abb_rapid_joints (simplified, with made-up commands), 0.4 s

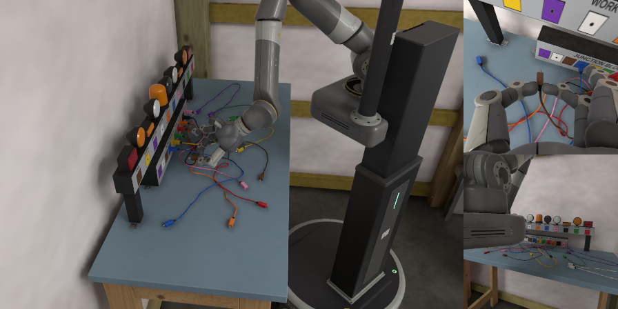R joints -42 46 34 131 51 -63 67, 295 532 964, 48 60 -64, 83 -55 11, 6, tips 0 -17 158, 30 94 177, 0 12 160, -30 94 177. Torso joints 860. Base. Camera -620 1119 1778, 63 -50 -60, -62 -78 0
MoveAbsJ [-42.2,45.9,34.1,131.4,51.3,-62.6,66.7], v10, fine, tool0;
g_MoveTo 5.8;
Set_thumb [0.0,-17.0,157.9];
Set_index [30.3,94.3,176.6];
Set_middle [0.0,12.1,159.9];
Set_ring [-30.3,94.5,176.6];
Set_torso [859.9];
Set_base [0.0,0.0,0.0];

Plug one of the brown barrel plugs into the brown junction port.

MoveAbsJ [-41.5,53.9,29.3,122.4,54.4,-65.1,70.0], v300, fine, tool0;
g_MoveTo 0.0;
Set_thumb [0.0,-7.8,152.8];
Set_index [30.3,94.2,176.6];
Set_middle [0.0,-1.7,151.4];
Set_ring [-30.3,95.0,176.3];
Set_base [0.1,0.0,0.0];
